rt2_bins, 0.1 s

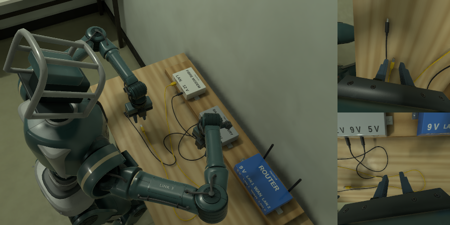R 420 -276 958, 0 1 -100, 0 -100 -1, 31. L 338 52 864, -1 1 -100, 97 -23 -1, 30. Base. Camera -56 -603 2033, 37 42 -83, 78 -63 3

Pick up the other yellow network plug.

0 128 128 128 128 128 128 184 128 128 124 128 128 128 185 128 128 128
